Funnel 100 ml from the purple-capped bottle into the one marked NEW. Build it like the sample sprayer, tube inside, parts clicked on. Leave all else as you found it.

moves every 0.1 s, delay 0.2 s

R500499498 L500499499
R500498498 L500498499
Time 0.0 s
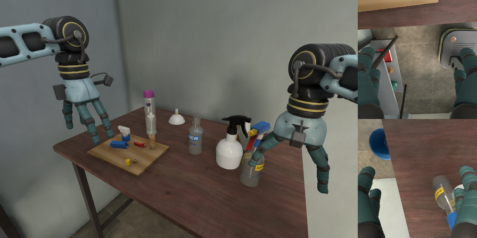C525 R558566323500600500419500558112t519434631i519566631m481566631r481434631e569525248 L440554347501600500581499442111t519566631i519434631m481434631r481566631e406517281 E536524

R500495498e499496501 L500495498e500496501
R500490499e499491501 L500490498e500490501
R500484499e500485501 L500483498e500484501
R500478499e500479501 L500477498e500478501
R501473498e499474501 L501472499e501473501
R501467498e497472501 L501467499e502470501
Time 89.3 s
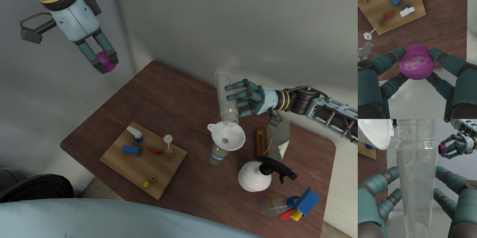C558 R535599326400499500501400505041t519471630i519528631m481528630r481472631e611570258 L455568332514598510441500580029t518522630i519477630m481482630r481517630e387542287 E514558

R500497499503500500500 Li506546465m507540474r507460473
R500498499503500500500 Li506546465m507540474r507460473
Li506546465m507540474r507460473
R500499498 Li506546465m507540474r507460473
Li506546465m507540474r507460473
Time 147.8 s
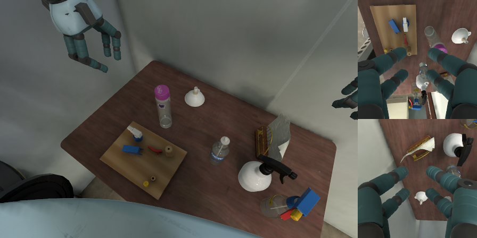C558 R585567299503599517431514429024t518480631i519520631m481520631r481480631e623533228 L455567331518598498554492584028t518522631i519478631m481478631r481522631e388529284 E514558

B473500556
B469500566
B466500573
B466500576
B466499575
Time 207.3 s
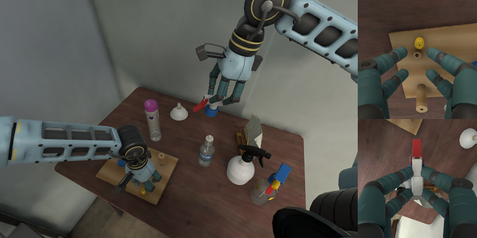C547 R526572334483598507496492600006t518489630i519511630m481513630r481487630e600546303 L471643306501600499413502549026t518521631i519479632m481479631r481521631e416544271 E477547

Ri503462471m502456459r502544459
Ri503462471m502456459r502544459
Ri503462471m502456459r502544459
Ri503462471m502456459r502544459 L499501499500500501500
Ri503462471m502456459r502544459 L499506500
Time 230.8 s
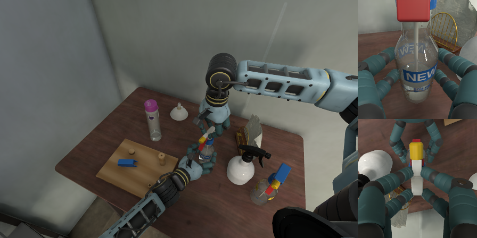C547 R525610336503600503428500570006t518489630i519511630m481513630r481487630e595556308 L526643336565517574575500434049t518531630i519466631m481466631r481531631e441616238 E477547

R500501499500566500500i503462471m502456460r502544459
R500501499500570500500i503462471m502456460r502544459
R500501499500572500500i503462471m502456460r502544459
R500501498500572500500i503462471m502456460r502544459
R500501498500573500500i503462471m502456460r502544459
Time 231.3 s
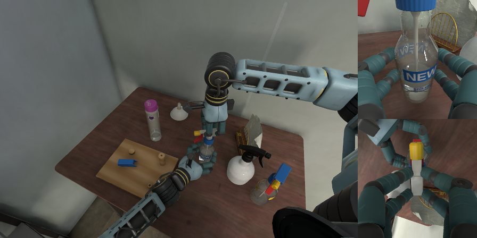C547 R525610336504600500498500600006t518489630i519511630m481513630r481487630e594555308 L526643336565517574575500434049t518531630i519466631m481466631r481531631e441616238 E477547

R500501498500573500500i503462471m502456459r502544458
R500501498499573500500i503462471m502456459r502544458
R500501498499572500500i503462472m502456460r502544459
R500501498499572500500i503462472m502456460r502544459e503499498
R499501498499572500500i503462472m502456460r502544459
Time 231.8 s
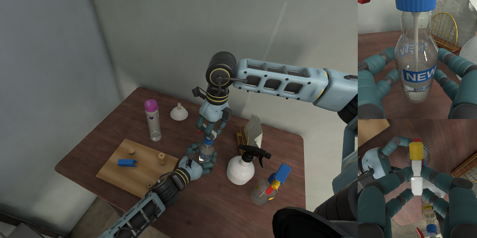C547 R525610336502600497583500556006t518489630i519510630m481513630r481487630e595556308 L526643336566517573575500433049t518531630i519466631m481466631r481531631e441616238 E477547

R499501498499573500500i503462472m502456460r502544459
R499501498499573500500i503462472m502456460r502544459
R499501498499573501500i503462472m502456460r502544459
R499501498499573501500i503462472m502456460r502544459
R499501498499572501500i503462472m502456460r502544459e503498498
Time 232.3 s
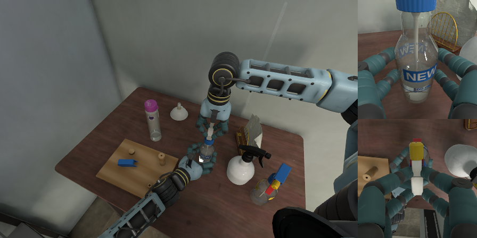C547 R525610336499600498593500462006t518489630i519510630m481513630r481487630e596556307 L526643336565518573575500433049t518531630i519466631m481466631r481531631e441616238 E477547

R498501498499572501500i503462472m502456460r502544459
R498501498499572501500i503462472m502456460r502544459
R498501499499573502500i503462472m502456460r502544459
R499501499499573502500i503462472m502456460r502544459
R499501499499572502500i503462472m502456460r502544459
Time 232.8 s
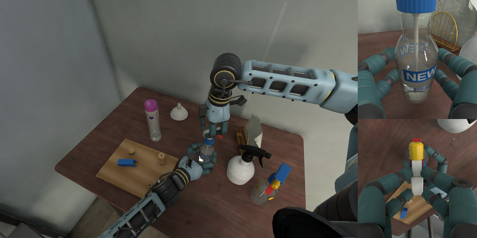C547 R525610336497600501520501402005t518489630i519510630m481513630r481487630e597555306 L525643336565518574575500433049t518531630i519466631m481466631r481531631e440616238 E477547

R499501499500572502500i503462472m502456460r502544459
R498501499500572502500i503462472m502456460r502544459e501498500
R499501499500573501500i503462472m502456460r502544459
R499501499500572501500i503462472m502456460r502544459
R499501500500565501500i503462472m502456460r502544459
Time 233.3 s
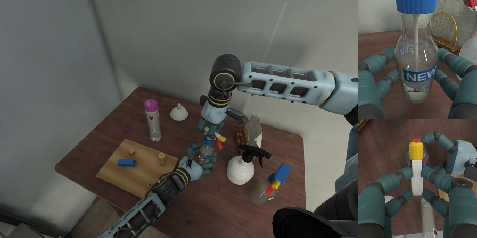C547 R525610336498600504429501430005t518489630i519510630m481513630r481487630e597556306 L525643336565518574575501434049t518531630i519466631m481466631r481531631e440616238 E477547

R499501500500556501500i503462472m502456460r502544459
R500501500501539501500i503462472m502456460r502544459
Ri503462472m502456460r502544459
Ri503462472m502456460r502544459
R499501499500503501500i503462472m502456460r502544459
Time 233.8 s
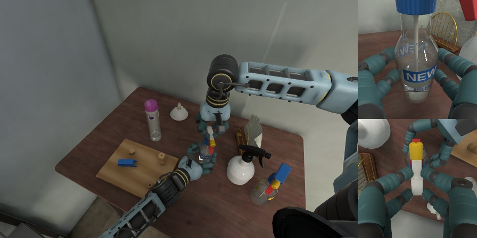C547 R525611337501600504400501499006t518489630i519510630m481513630r481487630e596556307 L525643336565517574575500434049t518531630i519466631m481466631r481531631e441616238 E477547

Ri503462472m502456460r502544459
Ri503462472m502456460r502544459
R500500499t499515493i502475485m502469479r502532479
Rt500503499i500495498m500494498r500506498
R500499499t500498500i500502500m500502500r500498500
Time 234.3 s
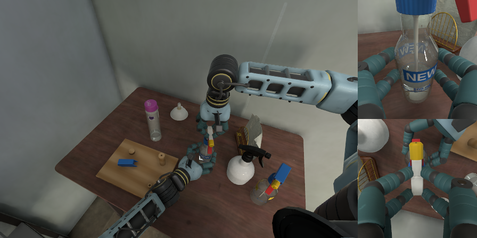C547 R525611337501600504400500504006t518489630i519510630m481513630r481487630e596556307 L525643336565517574575500434049t518531630i519466631m481466631r481531631e441616238 E477547

Rt500496500i500503500m500503500r500496500
R499497499t500493500i500507500m500506500r500494500
R499491499t500492500i500508500m500507500r500493500
R499486498500495500500t500494501i500507501m500504501r500496501
R499485497500483500500t500498501r500499501
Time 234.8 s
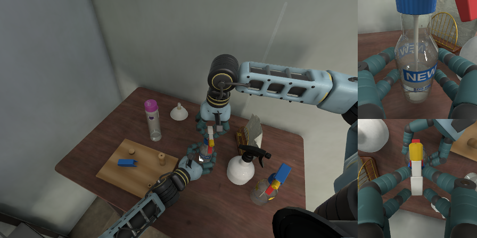C547 R525610336500600504400500504017t519483630i519516630m481518630r481481630e596556307 L525643336565518574575500434049t518531630i519466631m481466631r481531631e441616238 E477547

R499488497500468500500t500503501i500497501m500496501r500504501
R499493498501452500500t500505500m500495500
R499496499500440500500t500503500i500498500m500497500r500503500
R499499499500433499500t500507498i500491497m500490497r500510497e502497500
R499499499500431499500t500502500i500498500m500498500r500502500
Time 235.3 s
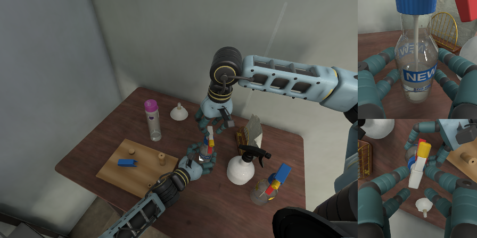C547 R525606336498600504405500469019t519482631i519518631m481518631r481482631e596555307 L525643336565518574575500434049t518531630i519466631m481466631r481531631e441616238 E477547

R499499499501430500500t500505498i500492497m500492497r500508497
R500499499501430500500t500498501i500502501m500502501r500498501
R500500499500429500500
R500500499500429500500
R499500499500429500500t500499500
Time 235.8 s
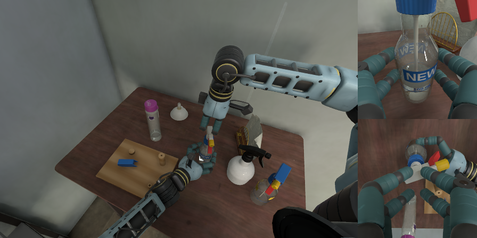C547 R524605336496600502470500405011t519486630i519513630m481512630r481487630e597555306 L525643336565518574575500434049t518531630i519466631m481466631r481531631e441616238 E477547

R499499499500430500500
R499499499501430500500m500501500e498498503
R499499499501429500500
R499499499501429500500
R500500499500429500500
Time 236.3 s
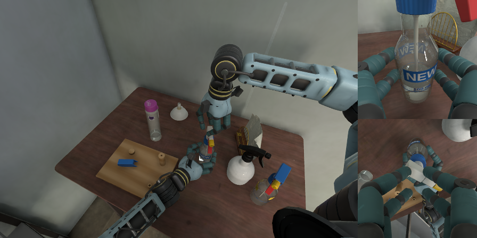C547 R524606336496600498562500421015t519484631i519515631m481515631r481485631e596555307 L525643336565518574575500434049t518531630i519466631m481466631r481531631e441616238 E477547

R500499499500430500500
R500500499500430500500
R499500499500430500500
R499500499501429500500e496497504
R499499499501429500500
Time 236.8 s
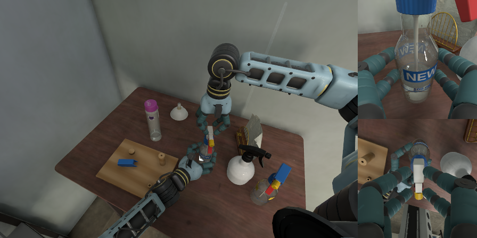C547 R524606336500600496600500506015t519484631i519515631m481516631r481485631e595555308 L525643336565518574575500434049t518531630i519466631m481466631r481531631e441616238 E477547

R500499499501429500500
R499499498500429500500
R500499499500433499500
R499499499500441499500
R499501499500454500500
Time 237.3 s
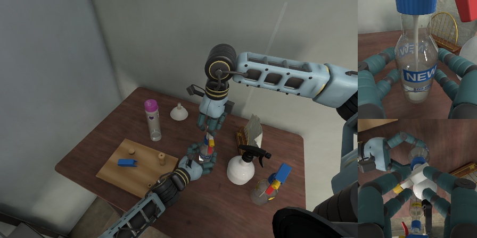C547 R524605336503600498551500586015t519484631i519515631m481516631r481485631e594555309 L525643336565518574575500434049t518531630i519466631m481466631r481531631e441616238 E477547

R499507499500471500500
R500512498
R500514498
R500511499500504500500
R499507499500516500500
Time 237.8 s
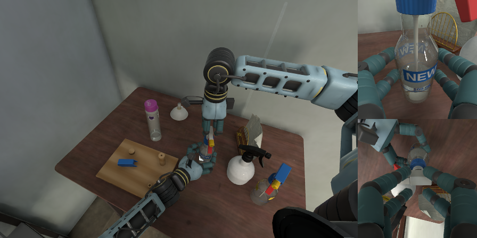C547 R524608336504600500503500600015t519484631i519515631m481516631r481485631e593555309 L525643336565518574575500434049t518531630i519466631m481466631r481531631e441616238 E477547

R499503500500532500500
R500501500500548500500
R500500500500560500500e501497500
R500499500500566500500
R501499499500569500500
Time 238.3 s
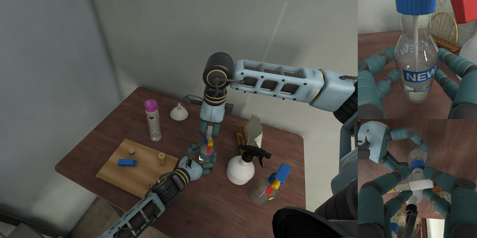C547 R524610336504600498537500593015t519484631i519515631m481516631r481485631e593557309 L525643336565518574575500434049t518531630i519466631m481466631r481531631e441616238 E477547

R501499499500570500500
R501500499501570500500r500499500
R501500499501570500500
R500500499500570500500
R500500498500570500500
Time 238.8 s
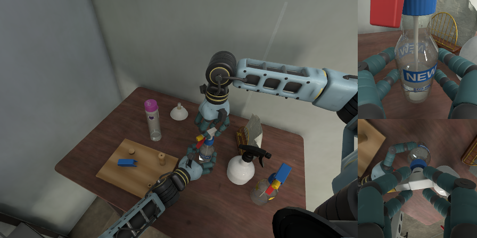C547 R525610336501600496597500524015t519484631i519515631m481516631r481485631e594556308 L526643335565518574575500434049t518531630i519466631m481466631r481531631e440616238 E477547

R500500498500570500500
R500500498500570500500e506496496
R501500498500570500500
R500499498500570500500
R500500498500570500500
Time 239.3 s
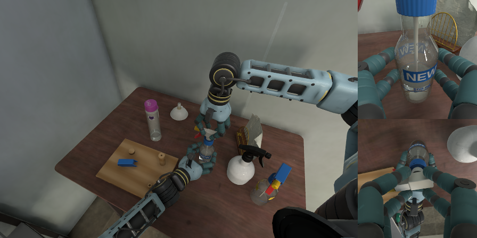C547 R525611336497600497576501435015t519484631i519515631m481516631r481484631e596557307 L525643335565517574575500434049t518531630i519466631m481466631r481531631e441616238 E477547

R499500498500570500500
R500500498500568500500
R500500498500560500500i500502501
R499499498500547500500i500502501
R499499498500529500500
